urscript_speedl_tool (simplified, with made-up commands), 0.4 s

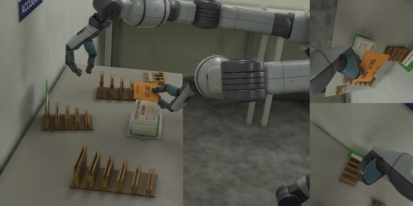R -210 680 1701, 17 99 -2, -98 17 -9, 15, tips 22 41 153, 34 75 155, 9 76 154. L 67 764 1724, -79 7 61, -1 -99 11, 0, tips 22 -50 152, 30 -65 155, 6 -66 154. Base. Camera 907, 4 42 91, 100 -8 0

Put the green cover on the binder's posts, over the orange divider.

right: speedl(in_tool([0.013, 0.204, 0.016, -0.64, -0.02, -0.15]), a=5)
right: rq_move(224)
right: set_thumb([0.000, 0.000, 0.000])
right: set_index([0.000, 0.000, 0.000])
right: set_middle([0.000, 0.000, 0.000])
left: speedl(in_tool([-0.005, -0.036, -0.004, 0.46, -0.07, -0.44]), a=5)
left: rq_move(255)
left: set_thumb([0.000, 0.000, 0.000])
left: set_index([0.000, 0.000, 0.000])
left: set_middle([0.000, 0.000, 0.000])
set_base([0.000, 0.000, 0.000])
